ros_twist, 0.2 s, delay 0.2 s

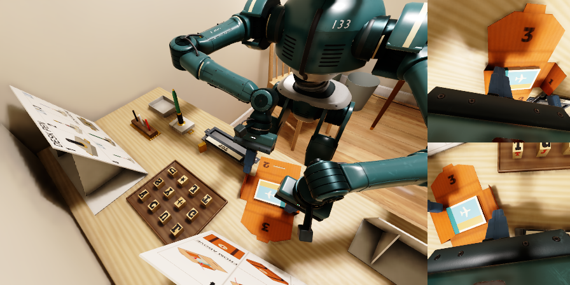R 463 -5 53, 47 7 -88, 11 -99 -2, 0. L 496 146 29, -14 -20 -97, 11 -98 19, 0. Base. Camera 802 174 570, -52 -46 -72, -60 79 -8

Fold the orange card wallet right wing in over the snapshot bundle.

right_twist: {linear: {x: 0.037, y: 0.043, z: -0.008}, angular: {x: 0.59, y: 0.12, z: -0.17}}
right_gripper: {position: 0.000}
left_twist: {linear: {x: 0.000, y: 0.000, z: 0.000}, angular: {x: 0.00, y: 0.00, z: 0.00}}
left_gripper: {position: 0.000}
cmd_vel: {linear: {x: 0.000, y: 0.000}, angular: {z: 0.00}}
